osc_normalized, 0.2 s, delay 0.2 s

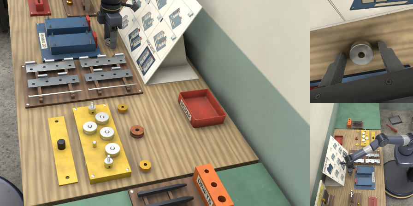R 649 281 15, 0 -1 -100, 9 -100 1, 58. Base. Camera 367 -879 719, 30 71 -64, 95 -31 10

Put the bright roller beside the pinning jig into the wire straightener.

[0.000, 0.000, 0.000, 0.000, 0.000, 0.000, 0.67, 0.000, 0.000, 0.000]
